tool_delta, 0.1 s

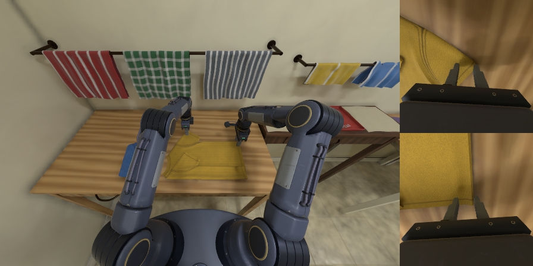R 231 652 497, 0 100 0, 0 0 100, 33. L -83 652 584, 0 100 0, 1 0 100, 31. Base. Head 0 49. Camera 1502, 0 75 66, 100 0 0

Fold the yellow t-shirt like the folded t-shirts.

R500499505 L500500505 B500500500 E499500
